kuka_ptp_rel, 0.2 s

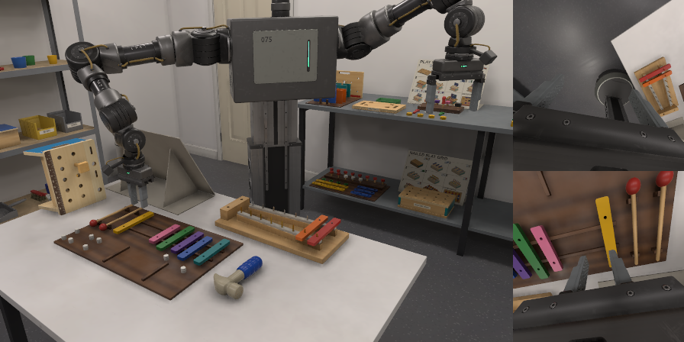R joints 77 82 -116 118 -56 -18 -18, 290 -504 94, 0 0 -100, -67 -74 0, 36. L joints 129 38 -130 97 -72 28 143, 536 353 401, 0 0 -100, 0 -100 0, 110. Torso joints 815. Base. Camera 1507 -284 643, -93 12 -36, 14 99 -3

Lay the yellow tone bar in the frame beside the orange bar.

R: PTP_REL {A1 -3.14, A2 -0.14, A3 -1.10, A4 -3.90, A5 5.01, A6 0.69, A7 -4.24}
L: PTP_REL {A1 -0.03, A2 0.04, A3 -0.04, A4 -0.06, A5 0.02, A6 0.00, A7 -0.09}
